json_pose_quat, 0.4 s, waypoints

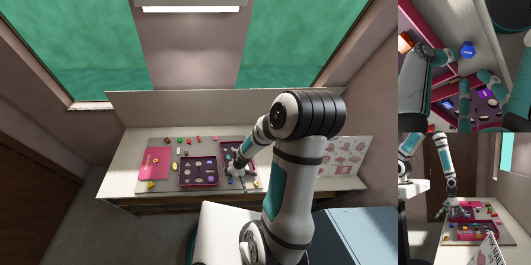R 397 59 104, 0 0 -100, -36 93 0, 41, tips 0 -29 146, 113 -37 129, 16 23 147, -17 23 146, -108 -35 133. Base. Camera 18 203 921, 64 13 -76, 20 -98 0
{"arm": {"position": [0.397, 0.059, 0.104], "rotation": [0.001, 0.181, -0.983, 0.001], "gripper": 0.041, "thumb": [0.000, -0.029, 0.146], "index": [0.113, -0.037, 0.129], "middle": [0.016, 0.023, 0.147], "ring": [-0.017, 0.023, 0.146], "little": [-0.108, -0.035, 0.133]}, "base": [0.000, 0.000, 0.000]}

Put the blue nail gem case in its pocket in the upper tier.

{"arm": {"position": [0.391, 0.061, 0.043], "rotation": [0.001, 0.083, -0.997, -0.002], "index": [0.112, -0.037, 0.129], "middle": [0.017, 0.023, 0.147], "ring": [-0.016, 0.023, 0.146], "little": [-0.112, -0.036, 0.129]}}
